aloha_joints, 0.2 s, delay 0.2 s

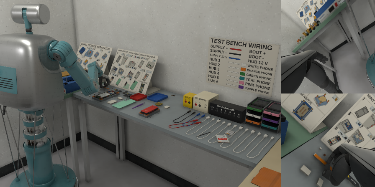R joints 33 14 -31 93 -2 -81 45, 562 -177 803, 1 0 -100, 96 -27 1, 0, tips 17 37 106, 19 53 107, 6 44 69. L joints -66 -9 23 128 60 -29 -56, 80 305 720, 0 0 -100, -100 -1 0, 96, tips 15 12 123, 21 -106 124, 4 -106 125. Torso joints 296. Base. Camera -1157 -1361 1543, 83 42 -36, 45 -89 -1
[-1.155, -0.163, 0.407, 2.242, 1.040, -0.506, -0.972, 1.00, 0.015, 0.012, 0.123, 0.021, -0.106, 0.124, 0.004, -0.106, 0.125, 0.579, 0.237, -0.533, 1.619, -0.035, -1.421, 0.788, 0.00, 0.017, 0.037, 0.106, 0.019, 0.053, 0.107, 0.006, 0.044, 0.069, 0.296, 0.000, 0.000, 0.000]

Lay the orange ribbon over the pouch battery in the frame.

[-1.156, -0.163, 0.407, 2.242, 1.040, -0.505, -0.973, 1.00, 0.015, 0.012, 0.123, 0.021, -0.106, 0.124, 0.004, -0.106, 0.125, 0.588, 0.237, -0.527, 1.642, -0.029, -1.451, 0.780, 0.00, 0.018, 0.039, 0.105, 0.019, 0.051, 0.106, 0.006, 0.044, 0.066, 0.296, 0.000, 0.000, 0.000]
